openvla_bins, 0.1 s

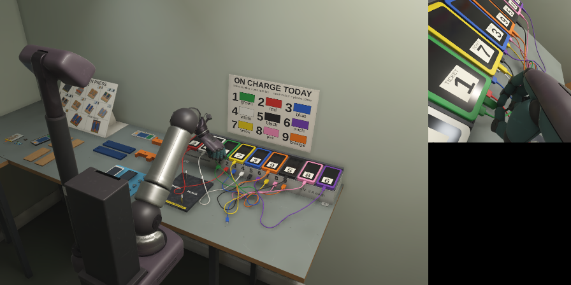R 11 85 1694, 1 89 46, 86 22 -45, 0, tips 17 39 106, 19 55 107, 6 43 70, -10 41 61, -22 40 54. Base. Camera 1802, 0 -87 -49

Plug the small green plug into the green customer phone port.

128 128 128 128 128 128 22 128 127 128 128 129 128 128 128 128 128 128 128 128 128 128 128 128 128
